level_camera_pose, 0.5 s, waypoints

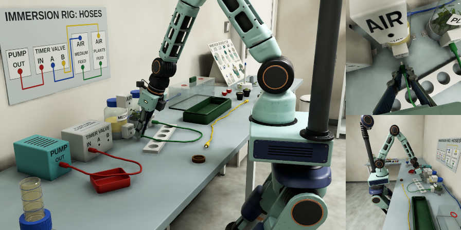R -132 458 1294, -35 92 19, 48 0 88, 13. Base. Camera 495, 0 29 96, 100 1 0
R467615574465592519548500588013 B500500500

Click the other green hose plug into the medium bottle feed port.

R465615576465592519547500588000
